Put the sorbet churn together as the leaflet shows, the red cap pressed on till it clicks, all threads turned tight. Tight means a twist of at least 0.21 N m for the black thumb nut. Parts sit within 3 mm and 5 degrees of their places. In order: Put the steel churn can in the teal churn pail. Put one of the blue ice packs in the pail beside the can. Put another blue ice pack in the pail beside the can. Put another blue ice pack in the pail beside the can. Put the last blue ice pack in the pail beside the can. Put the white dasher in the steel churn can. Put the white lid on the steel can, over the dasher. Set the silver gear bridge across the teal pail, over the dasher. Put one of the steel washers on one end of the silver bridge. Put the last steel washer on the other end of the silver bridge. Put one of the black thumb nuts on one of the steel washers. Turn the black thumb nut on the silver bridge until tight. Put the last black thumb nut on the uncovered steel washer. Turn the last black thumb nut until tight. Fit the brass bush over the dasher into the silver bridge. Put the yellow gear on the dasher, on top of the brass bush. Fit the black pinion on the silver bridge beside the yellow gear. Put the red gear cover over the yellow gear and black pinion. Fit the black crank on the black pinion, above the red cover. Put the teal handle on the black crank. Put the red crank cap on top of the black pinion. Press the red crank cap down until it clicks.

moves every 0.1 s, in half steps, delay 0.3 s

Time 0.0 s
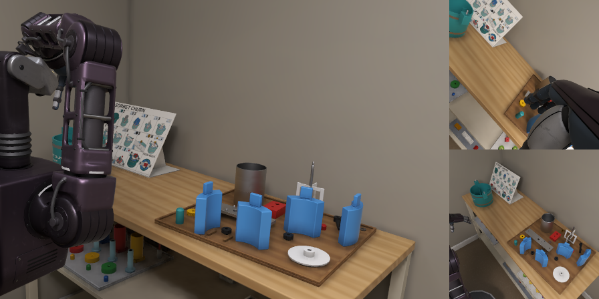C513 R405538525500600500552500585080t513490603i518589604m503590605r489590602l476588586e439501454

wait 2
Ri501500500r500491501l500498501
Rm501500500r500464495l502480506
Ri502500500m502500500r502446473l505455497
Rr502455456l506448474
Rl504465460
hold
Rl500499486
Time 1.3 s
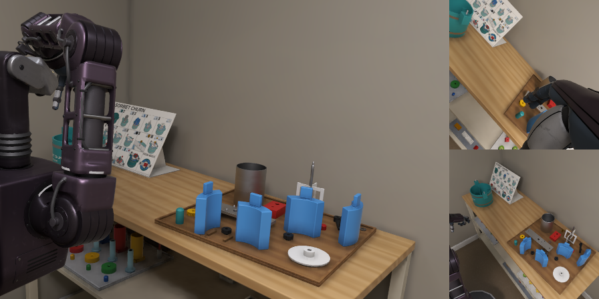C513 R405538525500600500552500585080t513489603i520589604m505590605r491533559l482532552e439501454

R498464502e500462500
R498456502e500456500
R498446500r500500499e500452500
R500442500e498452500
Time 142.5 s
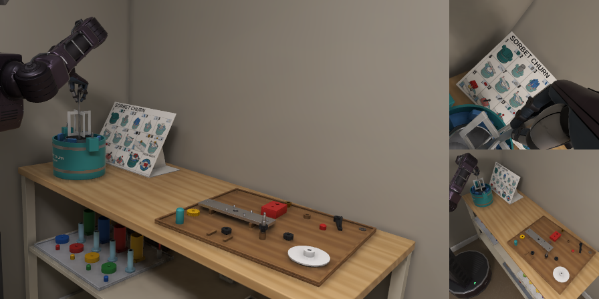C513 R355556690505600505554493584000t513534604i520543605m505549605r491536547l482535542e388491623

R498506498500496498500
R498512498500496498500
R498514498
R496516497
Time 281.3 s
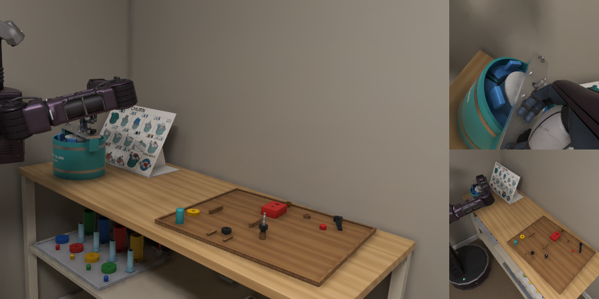C513 R372582664500600500444500583033t514516605i520562605m505563605r492533556l482533550e423537589

R519500536
R485500536m500499500
R460500515
R458500488
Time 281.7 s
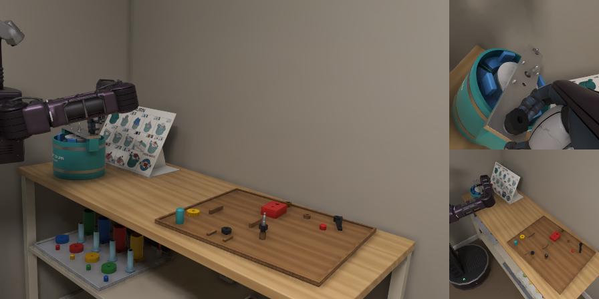C513 R381582669500600500444500583035t513516605i520564606m505563605r492533556l482533550e422540591

R458500474e500480492
R457498471t505502500e497478495
R472498464t507505500
R497500461t505506500
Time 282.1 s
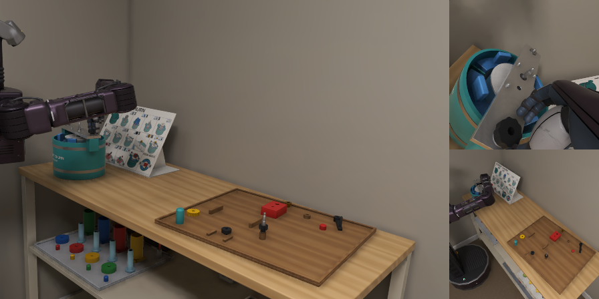C513 R376583670500600500444500583037t508513604i520563605m505562605r492533556l482533550e421538593

R528502481t501502500
R541500510t499500500
R545500529
R545500533
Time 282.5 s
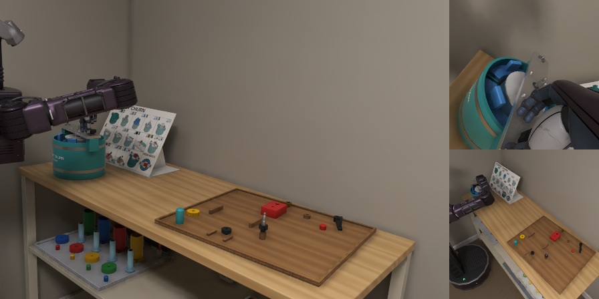C513 R372583664500600500444500583033t514517604i520563605m505562605r492533556l482533550e423537589

R519500536m499496499
R485500536m500499500e479496533
R462500515e484486521
R457500490
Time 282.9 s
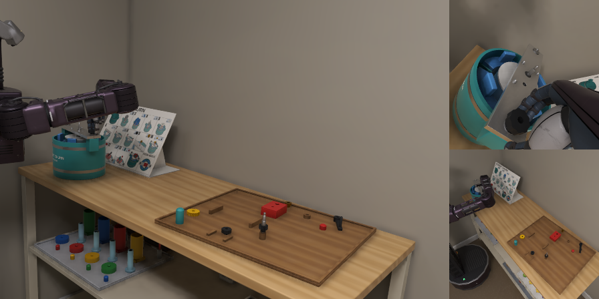C513 R381583669500600500444500583035t513516604i520564606m505563605r492533556l482533550e423540591

R456498473
R455498471
R474500465t507505500
R499500461t505506500
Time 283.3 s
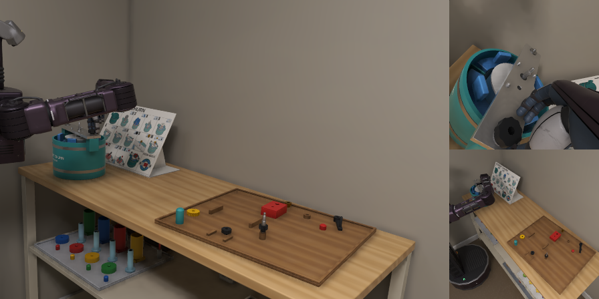C513 R375583671500600500444500583037t507513604i520563605m505562605r492533556l482533550e420538593

R528500481t501502500
R541500510t499500500
R545502529
R545502531e499510506
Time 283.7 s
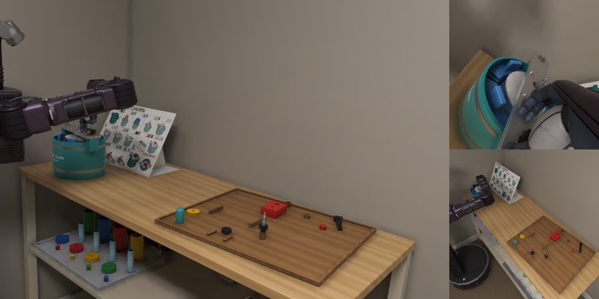C513 R372583664500600500444500583033t514517604i520563605m505562605r492533556l482533550e423537589

R520500522m499496499
R488500510m500499500
R468498498
R467500492
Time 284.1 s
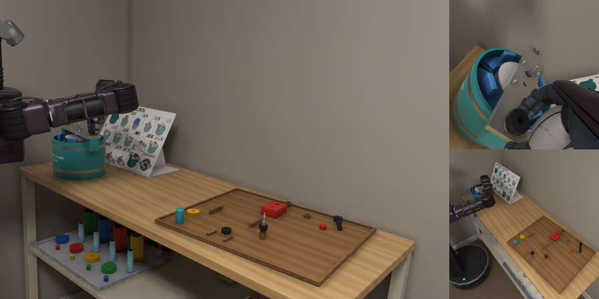C513 R380583668500600500444500583035t513516604i520565606m506563605r492533556l482533550e423539590

R481500492
hold
hold
hold
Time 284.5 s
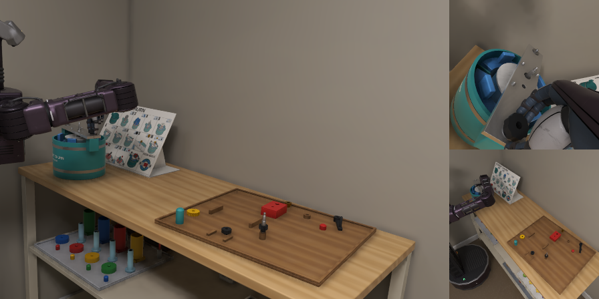C513 R376583668500600500444500583034t513516604i520563605m506562605r492533556l482533550e422538591

hold
R507498507
R515498515
R512498525
R499498526
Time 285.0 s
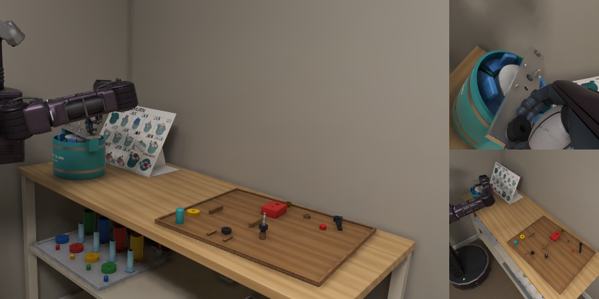C513 R376583668500600500444500583034t513516604i520563605m506562605r492533556l482533550e422538591

R482498509
R470500486
R460500474
R455500471t505502500e497478495
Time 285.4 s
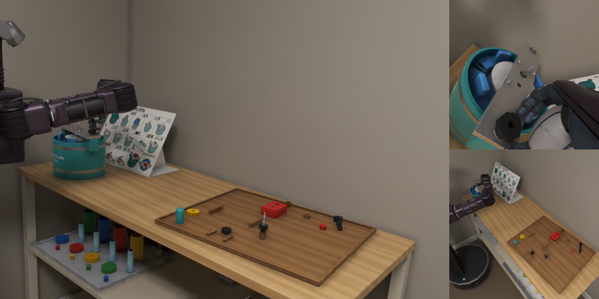C513 R378583672500600500444500583034t513516604i520563605m506562605r492533556l482533550e420539594

R472498464t507505500
R499500461t505507500
R528500481t501502500
R540500512t499500500
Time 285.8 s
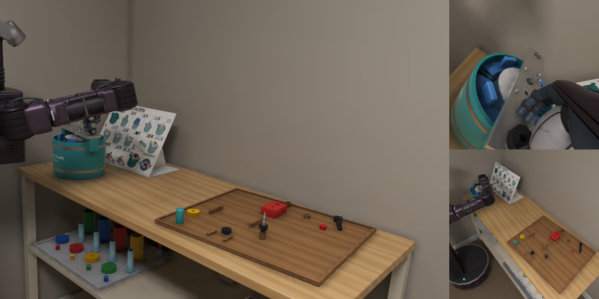C513 R371583667500600500444500583036t511513604i520563605m506562605r492533556l482533550e421536592

R545500529
R545502533
R519502536m499497499
R485500536
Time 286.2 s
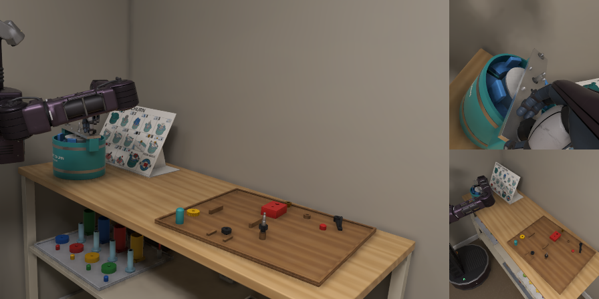C513 R376583666500600500444500583035t513517604i520563605m506566606r492533556l482533550e423538589

R460498515e484486521
R458498488m500501500
R458498474
R457500471
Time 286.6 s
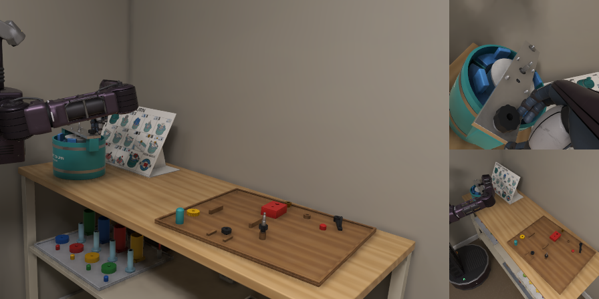C513 R379583672500600500444500583033t513516604i520563605m505562605r492533556l482533550e420539594

R472500464t507505500
R499500461t505506500
R528500481t501502500
R541500510t499500500
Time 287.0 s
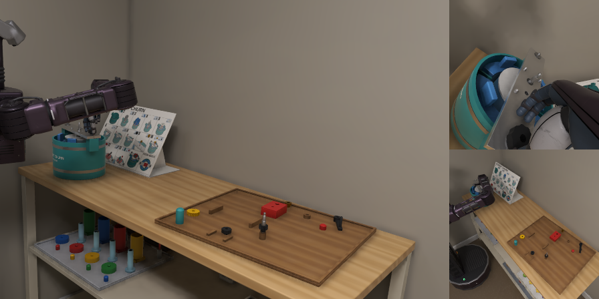C513 R371583667500600500444500583037t511513604i520563605m505563605r492533556l482533550e421536592

R545500529
R545502533m499496500e498510508
R519500536
R485500536m500499500
